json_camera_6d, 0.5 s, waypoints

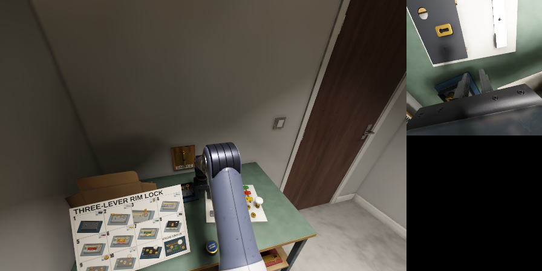R -6 329 858, 0 88 47, 12 47 -88, 25. Base. Camera 776, 0 -88 -47
{"arm": {"position": [-0.006, 0.329, 0.858], "rotation": [0.993, -0.055, 0.109, 0.122, 0.468, -0.875], "gripper": 0.025}, "base": [0.000, 0.000, 0.000]}

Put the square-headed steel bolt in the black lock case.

{"arm": {"position": [0.068, 0.377, 0.796], "rotation": [1.000, -0.009, 0.017, 0.019, 0.463, -0.886], "gripper": 0.025}, "base": [0.000, 0.000, 0.000]}
